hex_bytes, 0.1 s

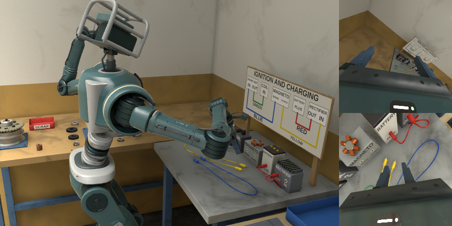R 308 623 1303, 45 89 -7, -16 0 -99, 34. L -229 269 1758, 92 29 28, 38 -41 -83, 110. Base. Camera 732, 1 34 94, 100 -3 0

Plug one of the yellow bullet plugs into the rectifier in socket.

7777B680A7988328BDB1B800800800800800800000800800800
